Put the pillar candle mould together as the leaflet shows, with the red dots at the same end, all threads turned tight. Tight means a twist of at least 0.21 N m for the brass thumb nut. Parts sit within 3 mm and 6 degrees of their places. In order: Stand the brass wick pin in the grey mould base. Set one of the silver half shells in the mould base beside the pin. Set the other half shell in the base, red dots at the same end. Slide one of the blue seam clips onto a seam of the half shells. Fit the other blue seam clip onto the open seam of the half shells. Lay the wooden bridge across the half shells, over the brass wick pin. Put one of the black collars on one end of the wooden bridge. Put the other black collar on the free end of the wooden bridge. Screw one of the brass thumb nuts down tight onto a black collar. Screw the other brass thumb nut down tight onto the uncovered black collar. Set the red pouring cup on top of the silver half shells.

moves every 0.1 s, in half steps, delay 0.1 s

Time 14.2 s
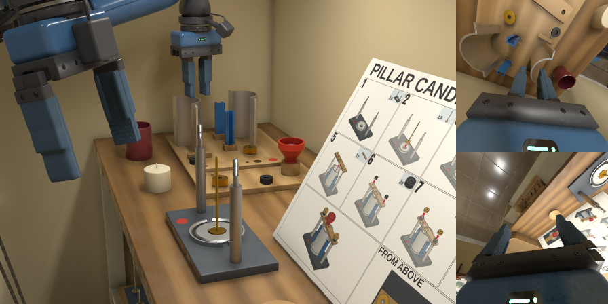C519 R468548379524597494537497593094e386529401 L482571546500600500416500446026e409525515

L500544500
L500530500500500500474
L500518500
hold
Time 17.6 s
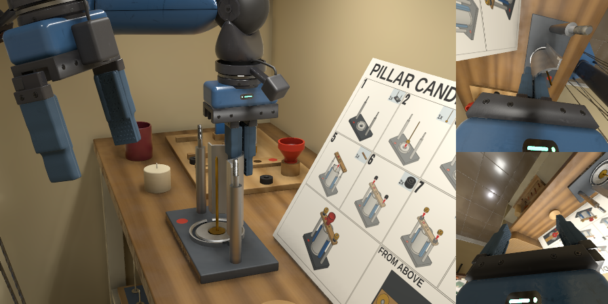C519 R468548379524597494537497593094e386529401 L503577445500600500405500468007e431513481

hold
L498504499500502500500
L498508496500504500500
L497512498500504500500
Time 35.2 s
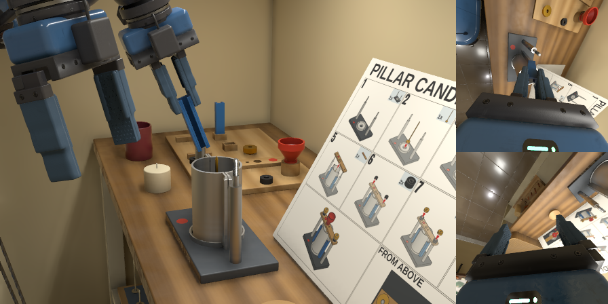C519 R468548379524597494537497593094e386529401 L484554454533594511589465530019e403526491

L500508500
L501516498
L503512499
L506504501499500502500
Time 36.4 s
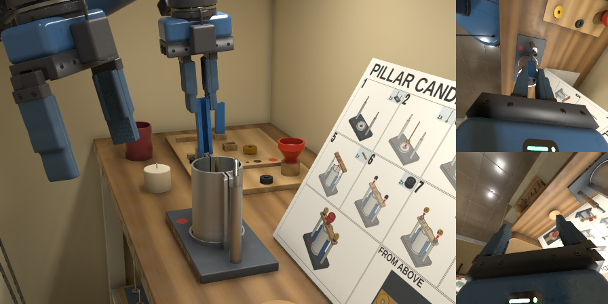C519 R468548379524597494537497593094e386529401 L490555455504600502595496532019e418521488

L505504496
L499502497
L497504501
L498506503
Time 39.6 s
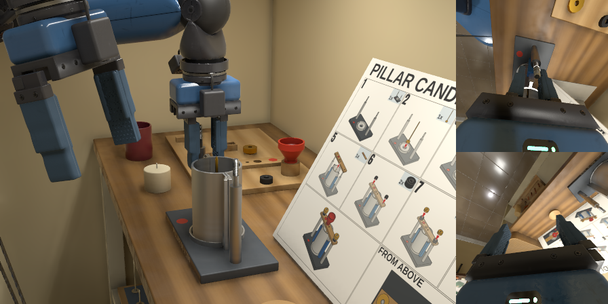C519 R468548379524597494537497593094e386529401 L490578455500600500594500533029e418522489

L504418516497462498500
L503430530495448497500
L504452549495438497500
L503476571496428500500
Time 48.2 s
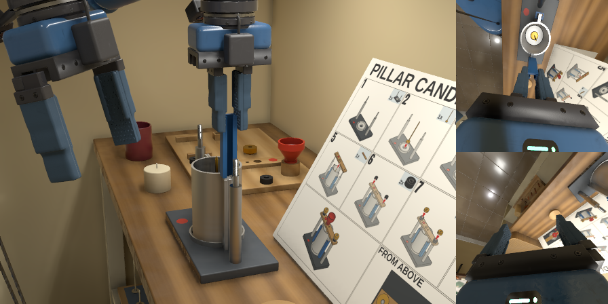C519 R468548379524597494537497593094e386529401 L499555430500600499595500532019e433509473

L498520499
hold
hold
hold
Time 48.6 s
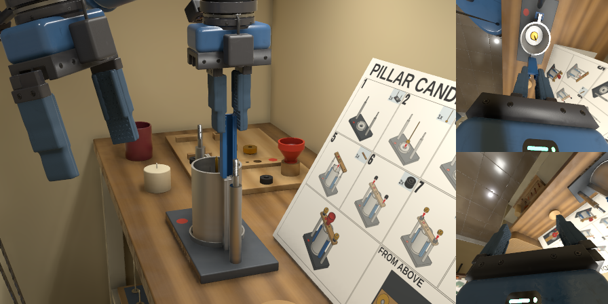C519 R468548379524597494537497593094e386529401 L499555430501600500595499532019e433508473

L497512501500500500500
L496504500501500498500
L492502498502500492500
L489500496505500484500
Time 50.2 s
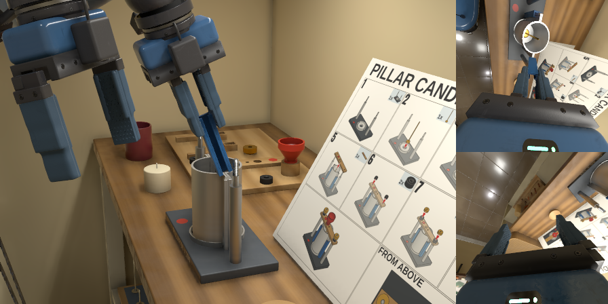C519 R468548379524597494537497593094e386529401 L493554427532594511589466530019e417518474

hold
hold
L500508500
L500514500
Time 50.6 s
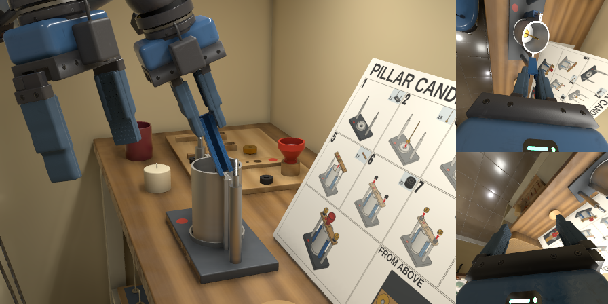C519 R468548379524597494537497593094e386529401 L493554427532594511589466530019e417518474

L503512502
L507506504
L509502505500502504500
L511502504498500508500
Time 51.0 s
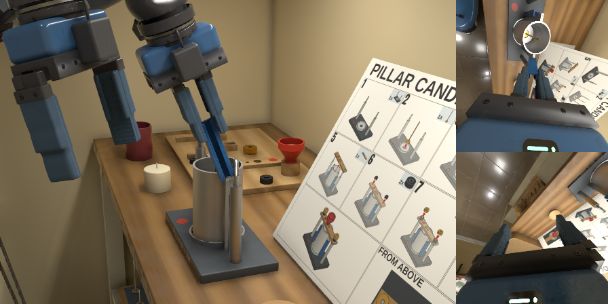C519 R468548379524597494537497593094e386529401 L494556428533594511589465530019e417518474

L515502506493500519500
L518502508491500532500
L519504511488500537500
L517504515489500535500
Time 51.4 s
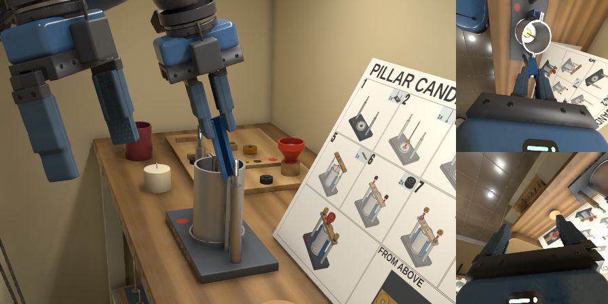C519 R468548379524597494537497593094e386529401 L496556428520598506593479531019e424514473

L510506515493500524500
L504508514498500515500
L498510511
L497512505
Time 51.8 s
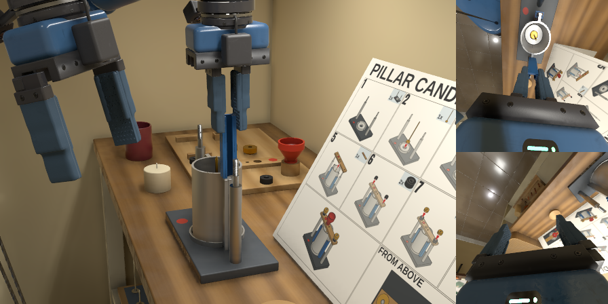C519 R468548379524597494537497593094e386529401 L499555430501600499595499532019e432509473

L496516502
L498520499
hold
hold
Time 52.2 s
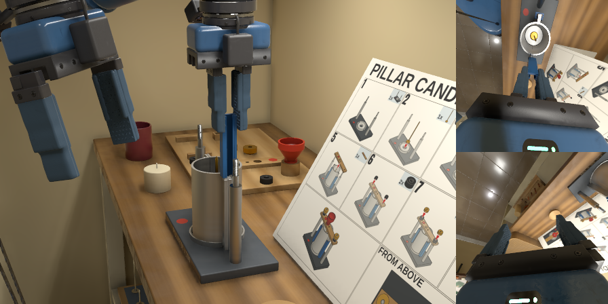C519 R468548379524597494537497593094e386529401 L499555430501600500595499532019e433508473

hold
L497512501500500500500
L496504500499500497500
L492502498502500492500
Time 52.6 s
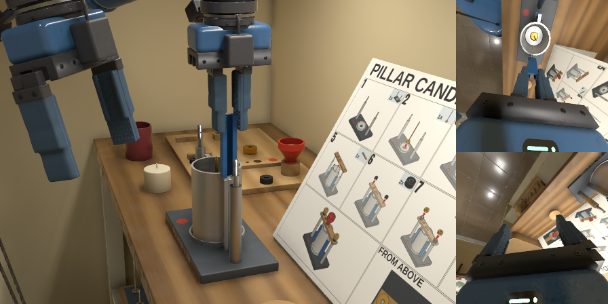C519 R468548379524597494537497593094e386529401 L499555430501600501595499532019e433508473

L489502496506500485500
L487500495506500482500
L485500494506500482500
L485498494506500482500
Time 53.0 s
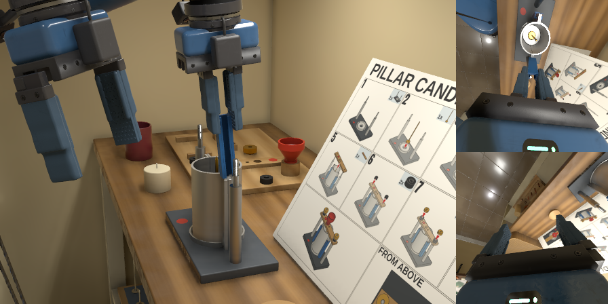C519 R468548379524597494537497593094e386529401 L497555429510599503594489532019e427512473

L487498495507500481500
L489498496507500481500
L489496496507500483500
L491496495506500485500
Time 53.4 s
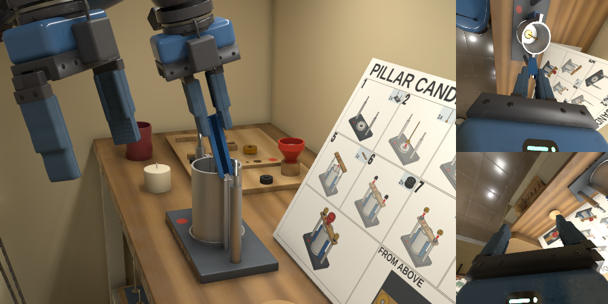C519 R468548379524597494537497593094e386529401 L494555428524597508592475531019e420516474

L491498495504500489500
L495498497501500494500
hold
hold
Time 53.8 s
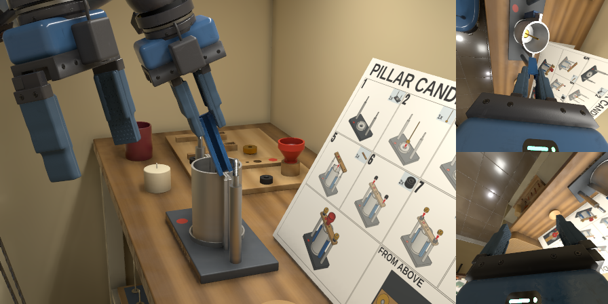C519 R468548379524597494537497593094e386529401 L493554427532594511589466530019e417518474

hold
hold
L499502502
hold
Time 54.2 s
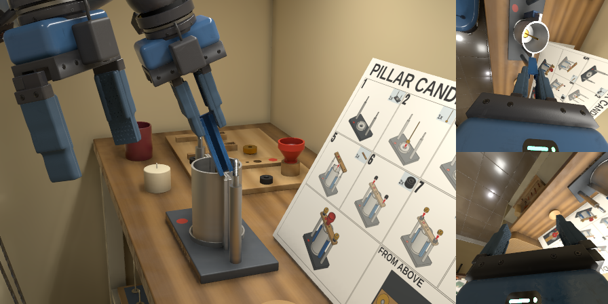C519 R468548379524597494537497593094e386529401 L493554427532594511589466530019e417518474

hold
hold
L498508499
L501514498
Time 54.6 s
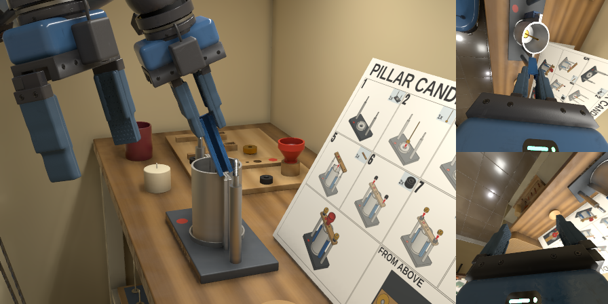C519 R468548379524597494537497593094e386529401 L493555427532594511589466530019e417518474

L503510499
L506502501
L510502503499500502500
L513502505496500507500
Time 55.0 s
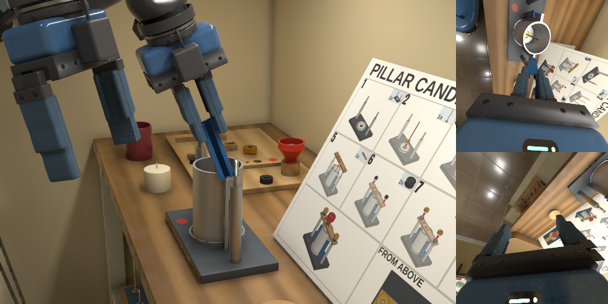C519 R468548379524597494537497593094e386529401 L493556428532594511589466530019e417518474

L518502506493500519500
L518502508491500532500
L518502513488500537500
L515504514489500535500
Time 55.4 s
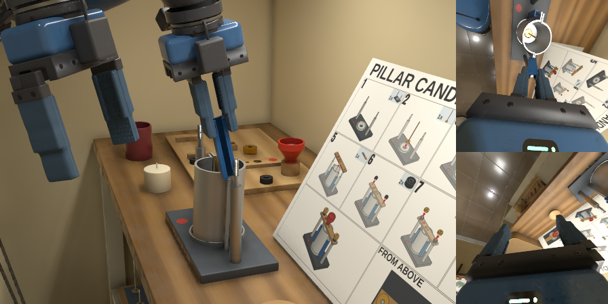C519 R468548379524597494537497593094e386529401 L497556428516599505593483532019e424514473

L510506515493500524500
L504508514496500514500
L501510510
L501514505
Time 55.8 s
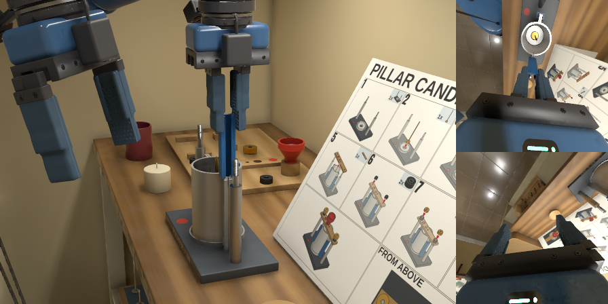C519 R468548379524597494537497593094e386529401 L499555430501600499595500532019e432509473

L501516503
L502520501
L502520501
hold
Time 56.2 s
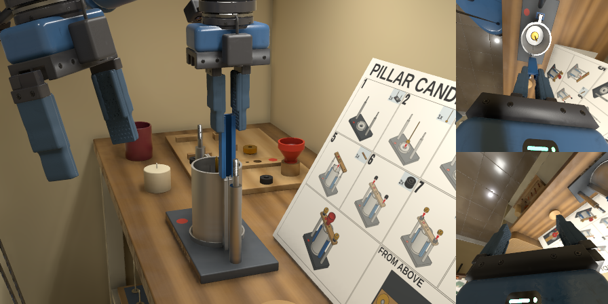C519 R467548379524597494537497593094e386529401 L499555430500600500595500532019e433509473

hold
L499512502
L497504501502500497500
L494502499503500490500
L490502497506500485500
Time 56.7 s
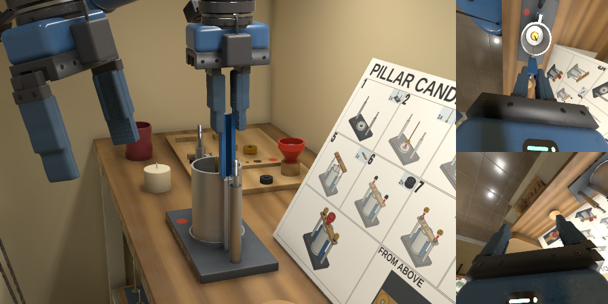C519 R468548379524597494537497593094e386529401 L499555430501600500595499532019e432509473

L487500495506502482500
L485500494507502481500
L487500495507500481500
L488498493506500482500
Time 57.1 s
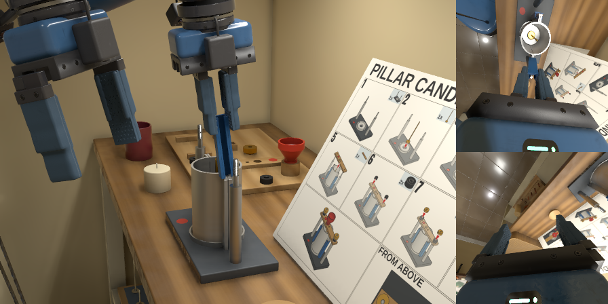C519 R468548379524597494537497593094e386529401 L497555429512599504594488531019e426513473

L490496494506500482500
L489496496506500482500
L489498496506500485500
L490498497505500487500
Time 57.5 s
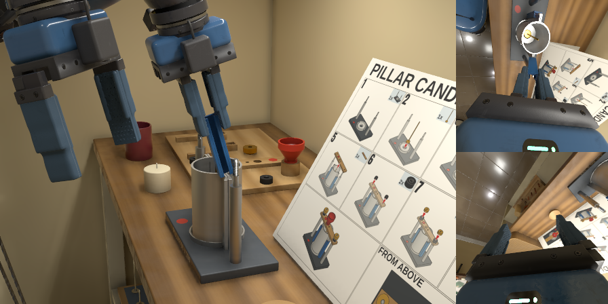C519 R468548379524597494537497593094e386529401 L494555428527596509591472530019e419517474

hold
hold
hold
L500508500
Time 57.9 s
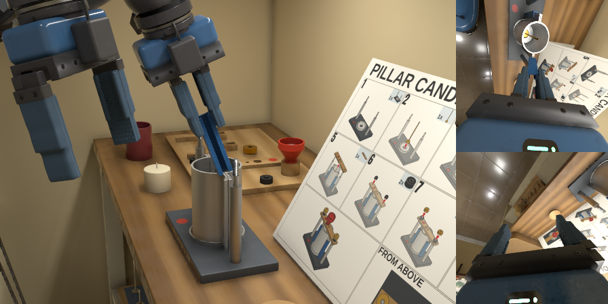C519 R468548379524597494537497593094e386529401 L492554427533594511589466530019e417518474

L501516498500498500500
L503514499
L506504501
L509504505498500503500
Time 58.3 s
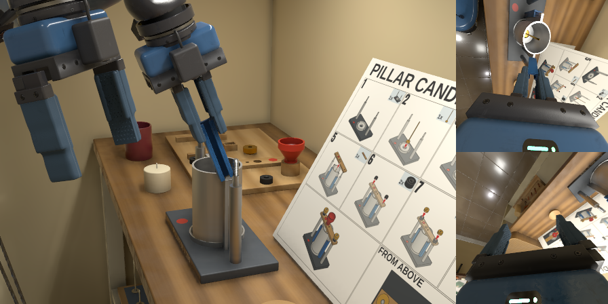C519 R468548379524597494537497593094e386529401 L493556427533594512589465531019e417518474

L513504505497500510500
L517502507493500519500
L518502508491500532500
L518504513488500537500
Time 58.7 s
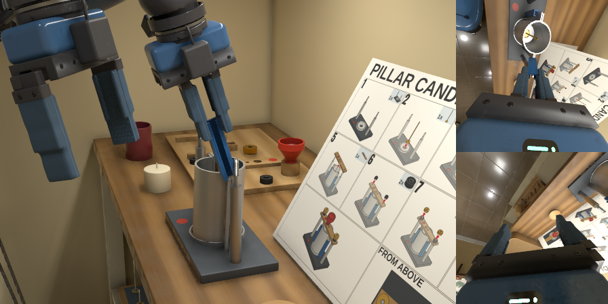C519 R468548379524597494537497593094e386529401 L495556428526596509591472531019e421516473

L515506514489500535500
L510508515492500525500
L504508516498500515500
L500512512
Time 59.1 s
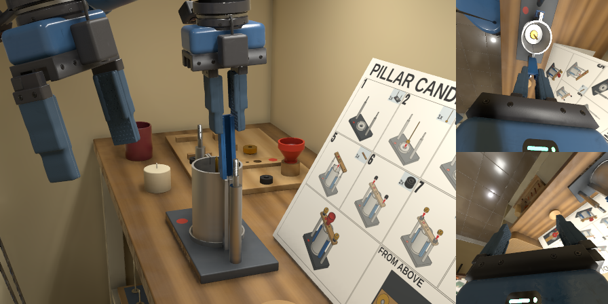C519 R468548379524597494537497593094e386529401 L499555429503600500595497532019e431509473

L497514505
L499518502
L500520500
hold
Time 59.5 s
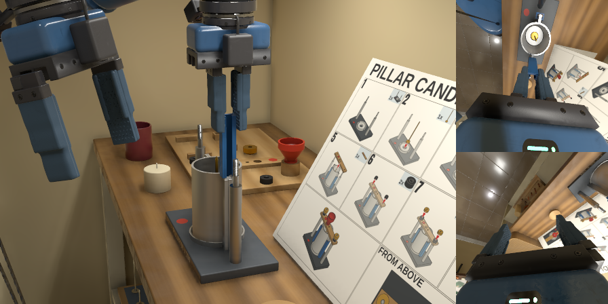C519 R468548379524597494537497593094e386529401 L499555430501600500595499533019e433508473

hold
hold
L497512501500500500500
L496506500500500496500
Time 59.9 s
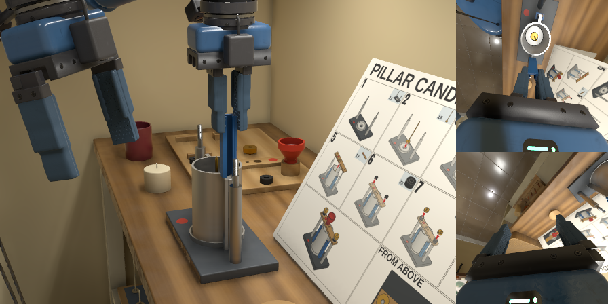C519 R468548379524597494537497593094e386529401 L499555430500600501595500533019e433508473

L494504499503500490500
L490502497505500484500
L487502495506500482500
L485500494506500482500
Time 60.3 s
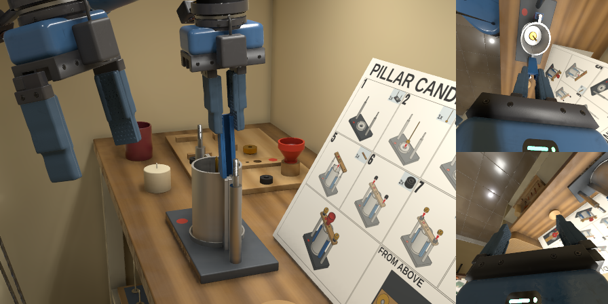C519 R468548379524597494537497593094e386529401 L498555430507600503594492533019e429511473

L487500495506500482500
L487498495506502482500
L489498496506500482500
L490496494506500482500
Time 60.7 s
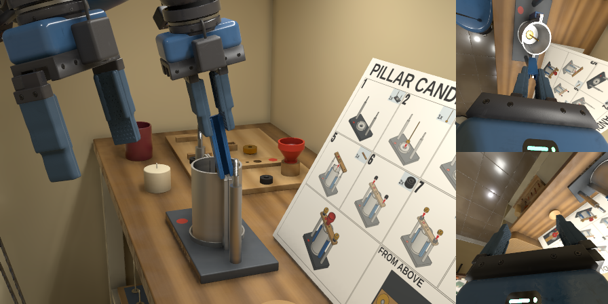C519 R468548379524597494537497593094e386529401 L495555429519598507593480532019e422515473

L490496494506500485500
L490498497505500487500
hold
L498500499
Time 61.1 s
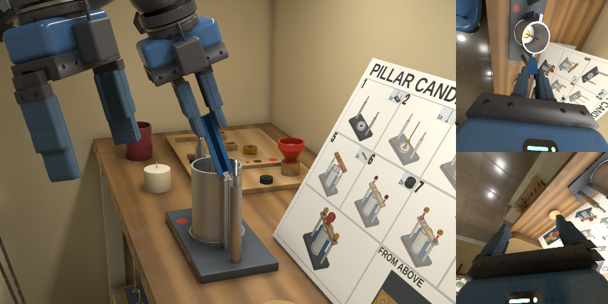C519 R468548379524597494537497593094e386529401 L493555427532594511589467531019e417517474

L500500500
hold
L502498501
L507490504497492501500
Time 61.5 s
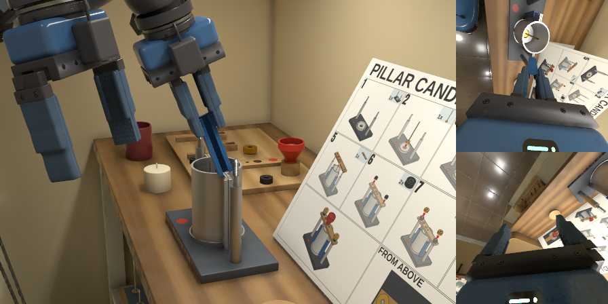C519 R468548379524597494537497593094e386529401 L493555427532594511589466530019e417518474

L515480511493482500500
L528478523487466499500
L541482533479452500500
L549492543476440502500
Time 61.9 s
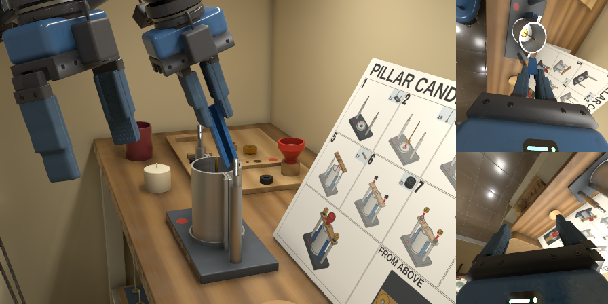C519 R468548379524597494537497593094e386529401 L496551430531595510583468545019e419517474

L551504548476432502500
L544518551477428503500
L534528552478428506500
L525536552479428509500
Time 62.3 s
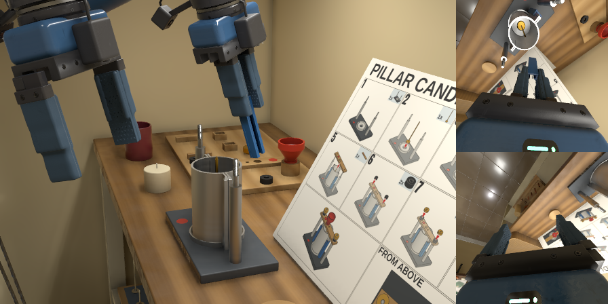C519 R468548379524597494537497593094e386529401 L507552440524597507551481584019e426514477

L519544551482428511500
L515552550485428510500
L512554551487428511500
L510558550488426512500
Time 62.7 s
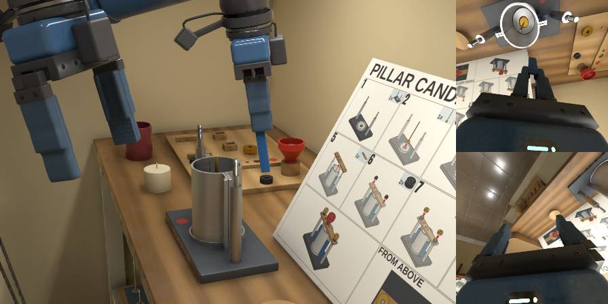C519 R468548379524597494537497593094e386529401 L511562451514599504500496600019e431513482

L510560550488426512500
L509560544491434511500
L507556539495442509500
L505544528499460506500
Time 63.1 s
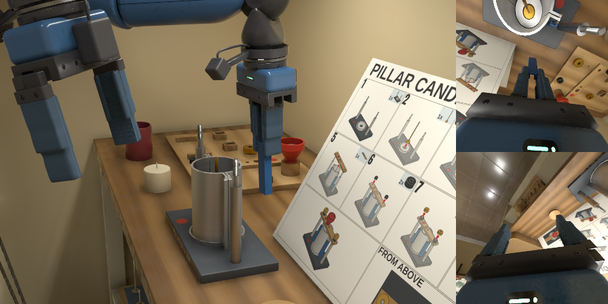C519 R468548379524597494537497593094e386529401 L514575462503600501448501586019e436511487

L502532517500476504500
L500518504
L500504500
L498498499500500500500
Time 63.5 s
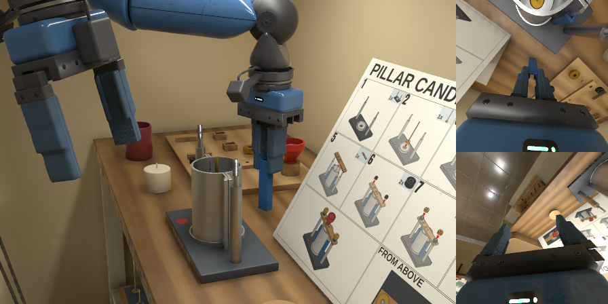C519 R468548379524597494537497593094e386529401 L515583466499600500431499573019e440508488

hold
L500502500
L500508500
L498514499498500499500
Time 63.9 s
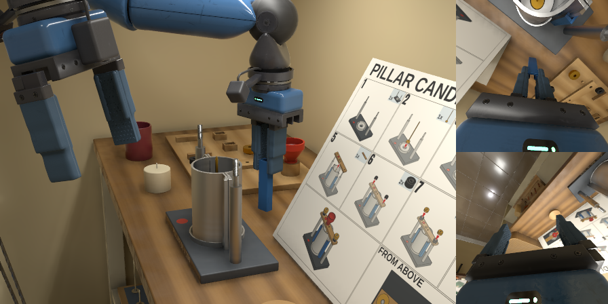C519 R468548379524597494537497593094e386529401 L514583466499600500431499572019e440508488

L498516499
L497514501
L500508500
L500502500
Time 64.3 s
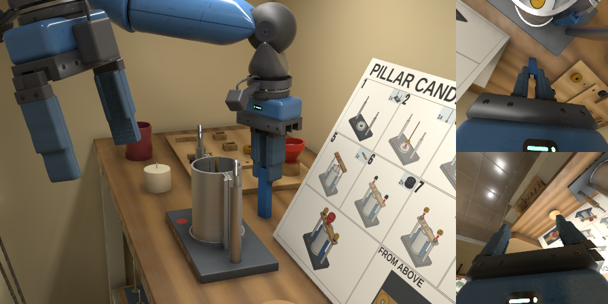C519 R468548379524597494537497593094e386529401 L514586466500600499431500572019e440508488

hold
hold
L500502500500500500510
hold
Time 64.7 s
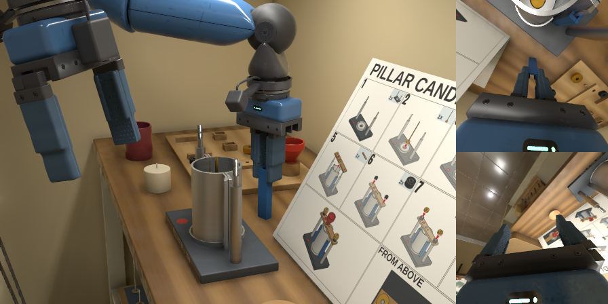C519 R468548379524597494537497593094e386529401 L514586466500600499431500572019e440508488

hold
hold
hold
hold
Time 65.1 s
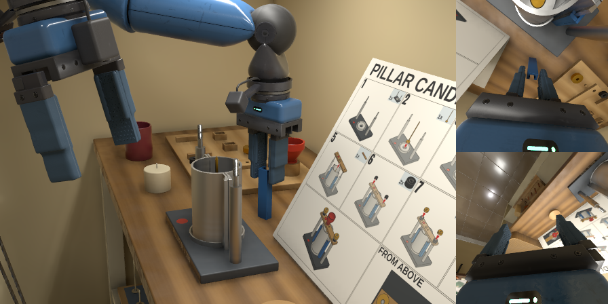C519 R468548379524597494537497593094e386529401 L514587466500600500431500572029e440508488

L498498499
L493498496
L491498492
L492498493
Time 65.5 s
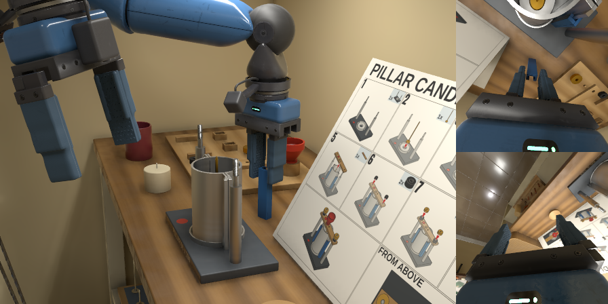C519 R468548379524597494537497593094e386529401 L513587465500600500431500572029e439509488

L494498494
hold
hold
hold
hold
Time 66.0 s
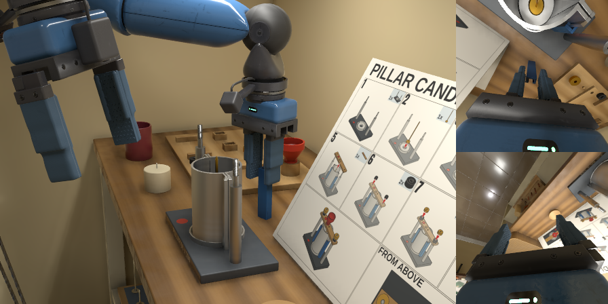C519 R468548379524597494537497593094e386529401 L512586464500600500431500572029e438510488

L500500500500500500471
hold
hold
L500498500
hold
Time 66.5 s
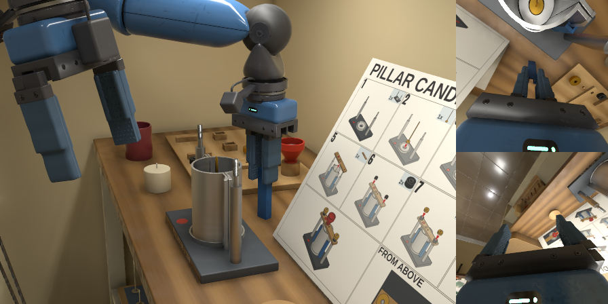C519 R468548379524597494537497593094e386529401 L512587464500600500431500572019e438510488

hold
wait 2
L500484500
L498464499
L499448495501496498500
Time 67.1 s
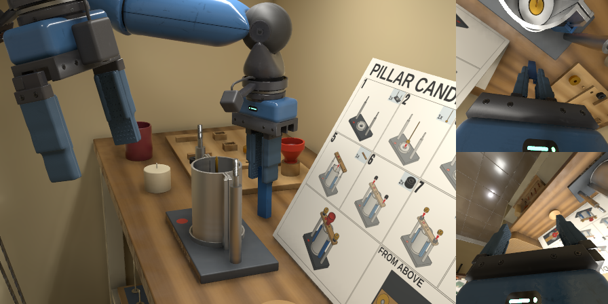C519 R468548379524597494537497593094e386529401 L512585464500600499431500572019e438510488

L496438486502486497500
L492424463502466489500
L487414439502448480500
L482410423501434475500
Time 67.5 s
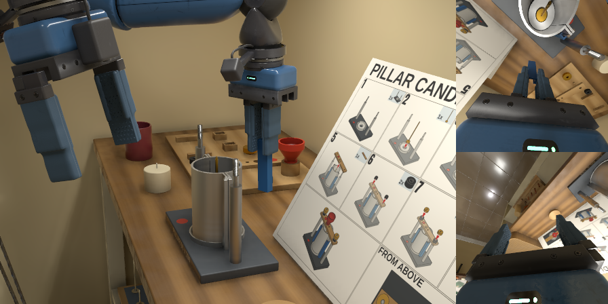C519 R468548379524597494537497593094e386529401 L512571460504600500422503563019e434513487

L476414414497426473500
L464430414494426474500
L451450418491430476500
L440478424490434478500
